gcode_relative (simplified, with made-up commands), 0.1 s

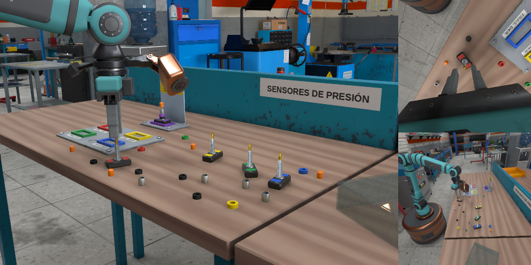R 700 -1 83, 0 0 -100, 34 94 0, 30. Camera 543 -873 296, 36 90 -25, 92 -38 -2

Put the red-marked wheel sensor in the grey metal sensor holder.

G91 G1 X-0.2 Y-0.1 Z-10.2
